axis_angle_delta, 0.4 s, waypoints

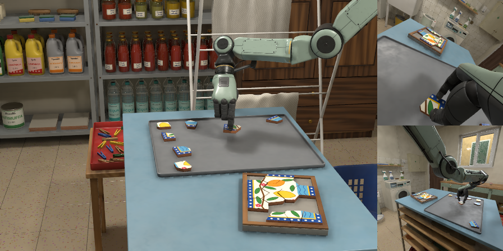R 601 165 64, -8 -2 -100, -26 97 0, 14, tips 20 31 149, 22 76 151, 8 52 78, -13 49 70. Base. Camera 52 1732 758, 38 -84 -39, -91 -41 1

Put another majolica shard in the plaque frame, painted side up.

position: -4.6 8.8 2.4; rotation: -0.22 0.59 0.78 0.7; gripper: 0.0; thumb: 0.2 1.9 -0.5; index: 0.2 -1.8 -0.6; middle: 0.0 0.1 -0.2; ring: 0.0 0.3 -0.3
base: 0.0 0.0 0.0
